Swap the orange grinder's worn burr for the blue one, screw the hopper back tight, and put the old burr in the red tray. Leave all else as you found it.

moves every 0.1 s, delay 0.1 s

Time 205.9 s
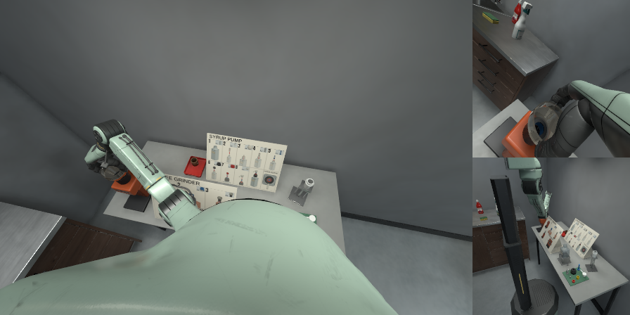C557 R365668342500600500402500518084t519505649i531607650m508607650r486550570e456643287 E512557

R499500500500536499500i498481499r500501498
R499500500501536499500
R500500500501536499500
R499500499500537499500t503536497
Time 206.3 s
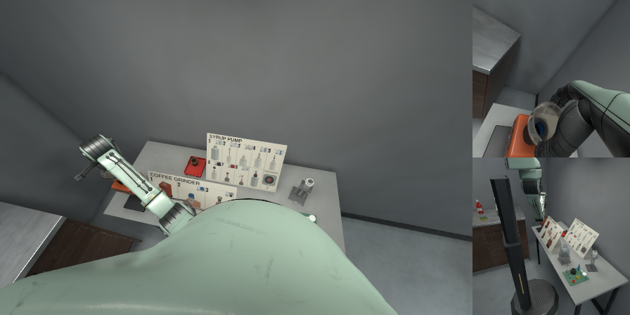C557 R365668342499600500426500568084t519504649i531607650m508607650r486551568e454646279 E512557

R499500500500537499500
R499500500500537499500t504535497i498483500m500484498
R499500499500536498500
R499500500500527498500
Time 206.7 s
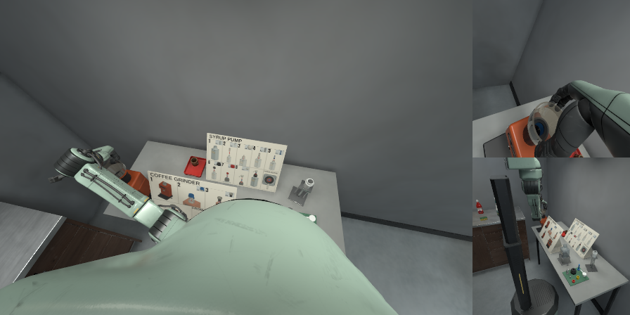C557 R365668342499600500475500597084t519504649i531607650m508607650r486551568e446642276 E512557

R499500500500517499500
R500500500500513499500
R500500500500513499500
R499500500500513499500
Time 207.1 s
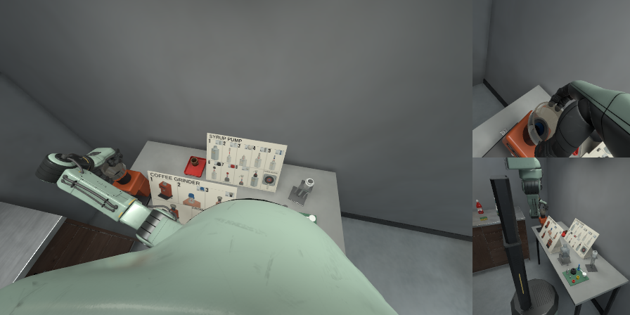C557 R365668342499600500503500600084t519504649i531607650m508607650r486551568e442639276 E512557

R499500500499513499500
R500500500499513499500
R500500500500513499500t506536497i498482500m500483498
R500500500500513500500
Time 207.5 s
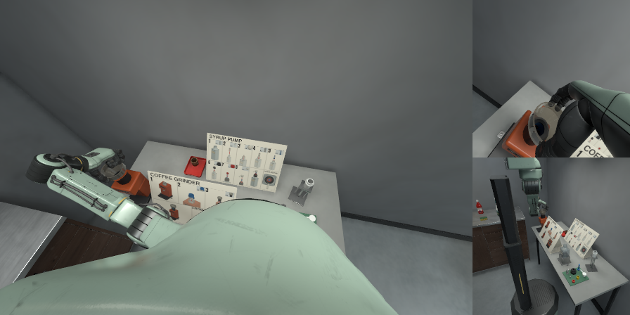C557 R365668342500600500522500598084t517504649i531607650m508607650r486551568e437634276 E512557

R500500500499513500500
R500500500499513500500t508537496i497481499m499482497
R500500500500513500500
R500499500500510500500
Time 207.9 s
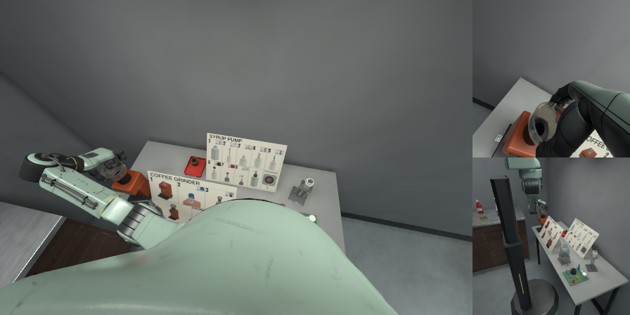C557 R365668342500600500540500592083t517504649i532607650m508607650r486551568e433630277 E512557

R501499500499507500500t511537496i497482499
R501500500500499500500t514537497
hold
Rt515537497
